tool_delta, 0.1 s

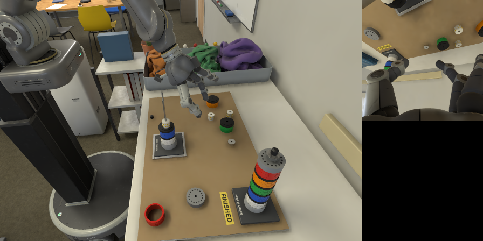R 45 421 559, 47 87 -17, 34 0 94, 68, tips 0 -47 176, 30 124 157, 0 44 178, -30 125 157. Base. Camera 626, -3 67 75, 100 5 0

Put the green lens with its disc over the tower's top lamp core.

R492531540498499497501t500500500i500500500m500500500r500500500 B500500500
